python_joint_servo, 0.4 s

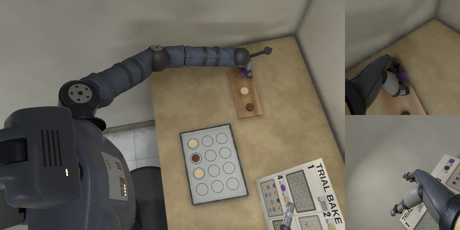R joints 6 38 -12 131 -28 -41 149, 556 -246 370, 81 56 17, 55 -83 11, 96, tips 15 -12 123, 21 106 124, 4 106 125, -13 107 122, -28 104 102. L joints 59 33 -67 50 41 -66 105, 699 374 16, 21 -29 -93, -24 -94 24, 17, tips 17 -23 107, 17 -67 108, 6 -43 74, -10 -41 66, -22 -39 59. Torso joints 768. Camera 320 -185 1091, -1 40 -92, 95 -27 -12
right.servo_j([0.099, 0.662, -0.207, 2.288, -0.483, -0.721, 2.604])
right.gripper.move(0.096)
right.move_thumb(0.015, -0.012, 0.123)
right.move_index(0.021, 0.106, 0.124)
right.move_middle(0.004, 0.106, 0.125)
right.move_ring(-0.013, 0.107, 0.122)
right.move_little(-0.028, 0.104, 0.102)
left.servo_j([1.038, 0.577, -1.161, 0.870, 0.717, -1.155, 1.832])
left.gripper.move(0.017)
left.move_thumb(0.017, -0.023, 0.107)
left.move_index(0.017, -0.067, 0.108)
left.move_middle(0.006, -0.043, 0.074)
left.move_ring(-0.010, -0.041, 0.066)
left.move_little(-0.022, -0.039, 0.059)
torso.move(0.768)

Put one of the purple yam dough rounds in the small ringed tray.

left.servo_j([1.045, 0.576, -1.159, 0.867, 0.720, -1.160, 1.826])
left.gripper.move(0.014)
left.move_thumb(0.017, -0.025, 0.105)
left.move_index(0.018, -0.064, 0.107)
left.move_middle(0.006, -0.043, 0.071)
left.move_ring(-0.010, -0.041, 0.064)
left.move_little(-0.021, -0.039, 0.058)
